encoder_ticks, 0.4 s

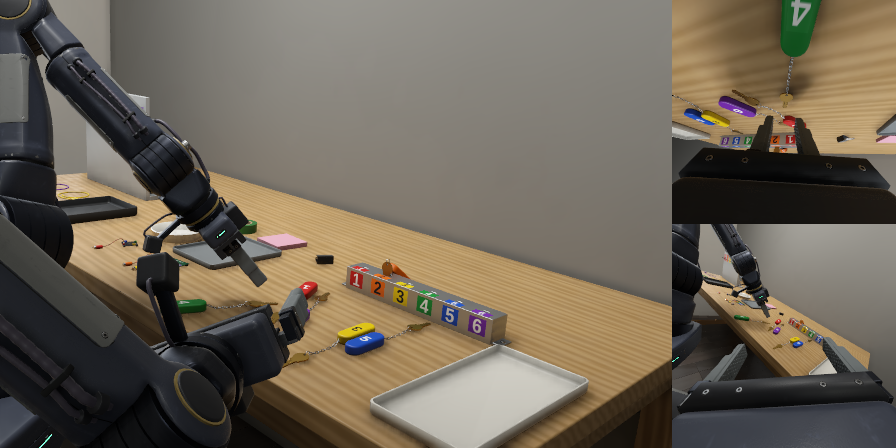R joints 8 33 2 101 64 81 21, 450 -47 151, -8 99 -7, 90 10 43, 110. L joints -23 -15 -37 141 -90 31 -97, 346 376 55, 54 33 -77, -52 85 0, 30. Torso joints 373. Camera 626 -637 405, -15 96 -24, 98 17 6
2141,2428,2068,3197,2779,2965,2291,110,1785,1882,1625,3652,1021,2406,945,30,373

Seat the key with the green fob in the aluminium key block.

2141,2427,2068,3198,2779,2965,2291,110,1792,1910,1604,3667,949,2375,1014,30,373
